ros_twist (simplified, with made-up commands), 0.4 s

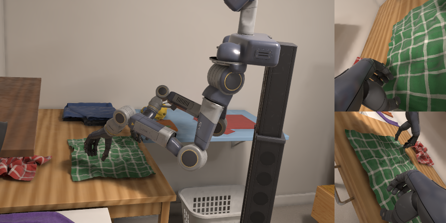R 431 -120 885, 5 1 -100, 50 87 3, 40, tips 15 19 124, 21 74 125, 4 74 125, -12 75 122, -28 77 109. L 550 147 885, 11 8 -99, -86 50 -6, 40, tips 15 -20 124, 21 -75 125, 4 -75 125, -12 -75 122, -27 -77 109. Base. Camera 66 1504 1493, 15 -95 -27, -98 -18 9

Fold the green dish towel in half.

right_twist: {linear: {x: 0.005, y: 0.037, z: -0.005}, angular: {x: 0.00, y: -0.02, z: 0.65}}
right_gripper: {position: 0.040}
right_thumb: {thumb_x: 0.000, thumb_y: 0.000, thumb_z: 0.000}
right_index: {index_x: 0.000, index_y: 0.000, index_z: 0.000}
right_middle: {middle_x: 0.000, middle_y: 0.000, middle_z: 0.000}
right_ring: {ring_x: 0.000, ring_y: 0.000, ring_z: 0.000}
right_little: {little_x: 0.000, little_y: 0.000, little_z: 0.000}
left_twist: {linear: {x: 0.084, y: -0.051, z: -0.004}, angular: {x: 0.06, y: -0.04, z: -0.33}}
left_gripper: {position: 0.040}
left_thumb: {thumb_x: 0.000, thumb_y: 0.000, thumb_z: 0.000}
left_index: {index_x: 0.000, index_y: 0.000, index_z: 0.000}
left_middle: {middle_x: 0.000, middle_y: 0.000, middle_z: 0.000}
left_ring: {ring_x: 0.000, ring_y: 0.000, ring_z: 0.000}
left_little: {little_x: 0.000, little_y: 0.000, little_z: 0.000}
cmd_vel: {linear: {x: 0.000, y: 0.000}, angular: {z: 0.000}}
